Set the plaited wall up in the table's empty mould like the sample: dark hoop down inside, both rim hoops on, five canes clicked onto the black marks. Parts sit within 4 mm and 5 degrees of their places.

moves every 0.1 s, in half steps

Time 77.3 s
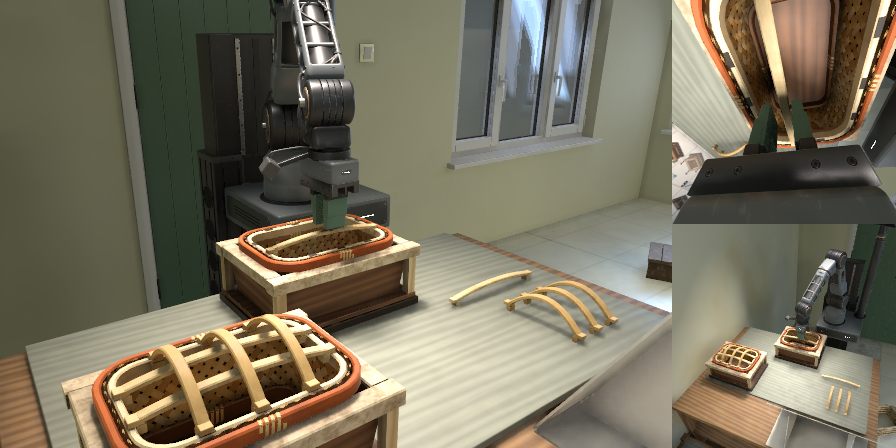C519 R498574463500600500442501582023e480474529

R577448512
R597462516
R607474516
R609482516
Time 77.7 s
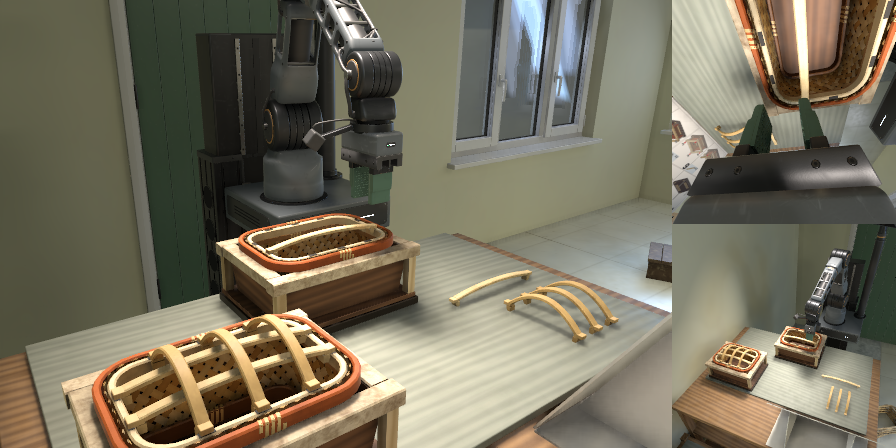C519 R517565466500600500442500581036e484474532

R609492516
R609500516
R605518516
R603538516500500500500
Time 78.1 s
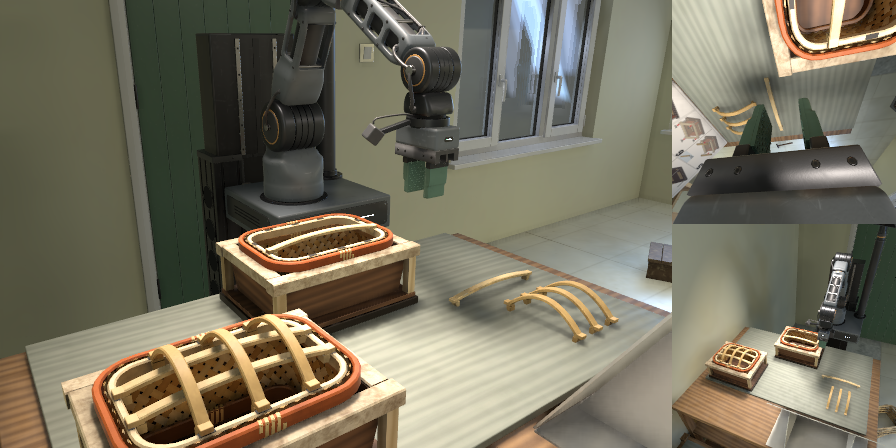C519 R539565470500600500442500581036e493476529

R593560515
R581574512
R571586510
R565594509
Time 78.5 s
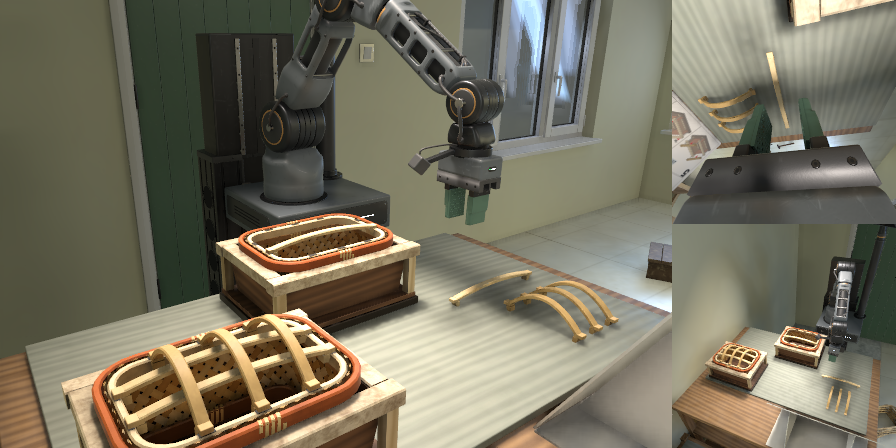C519 R557579473499600500442500582036e506484522

R558594508
R548586508
R534568505
R520546502
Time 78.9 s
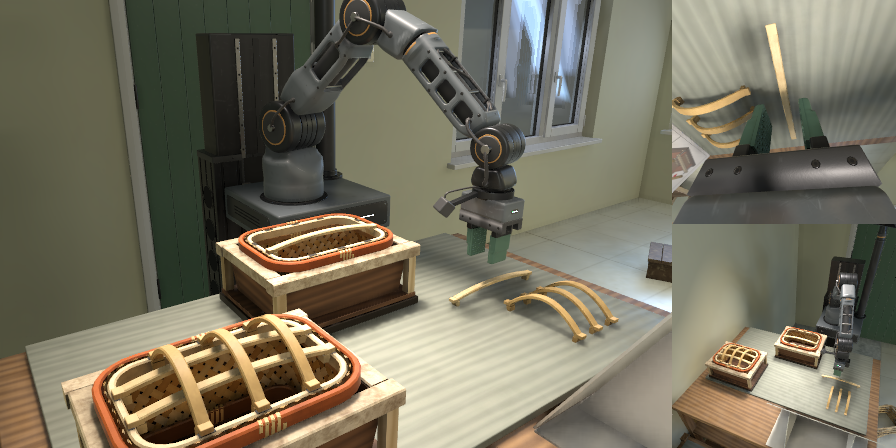C519 R567595475499600500442500582036e517494517

R510522501
R504510500
hold
hold
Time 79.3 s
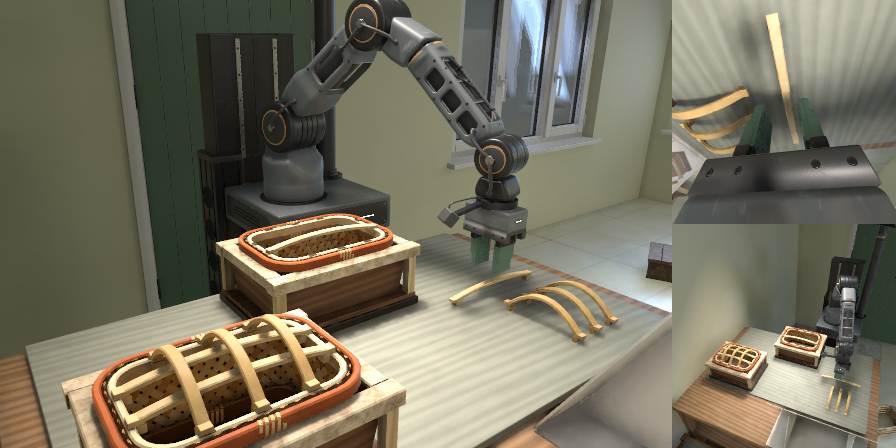C519 R569599475500600500442500582036e518496516

hold
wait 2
R509514511500502500492
R517528519502502500488
R519536519
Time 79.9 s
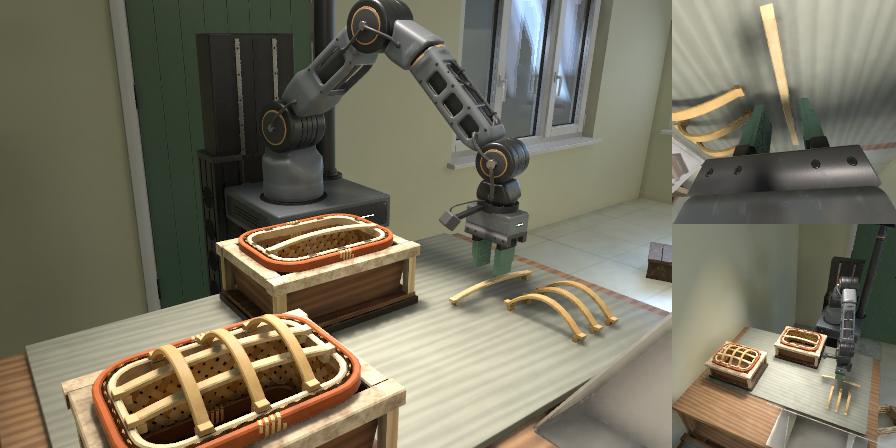C519 R570602477500600500443500582036e520497516

R515536513
R507536509
R504530504
R500518500
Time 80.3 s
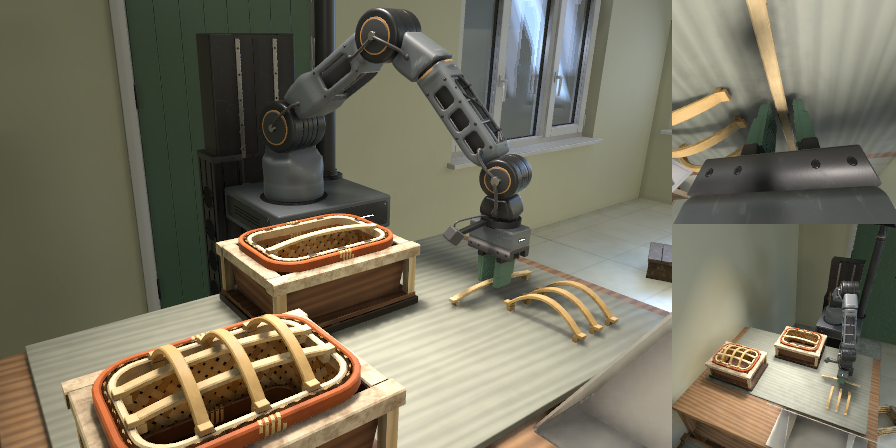C519 R572609479500600501443499582024e523502515

hold
hold
R500500500
R500500500500500500476
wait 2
